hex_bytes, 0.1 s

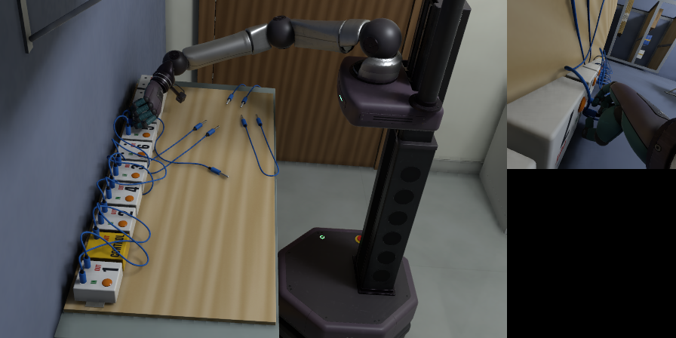R -285 1036 1521, -82 44 -37, 41 0 -91, 13, tips 17 27 107, 17 66 108, 7 43 70, -10 42 60, -22 40 55. Base. Camera 1111, 5 61 79, 100 -7 0

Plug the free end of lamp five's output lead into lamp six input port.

7FC83771F84E87182BE2180080080080080080080080080C800800800800800800800800800
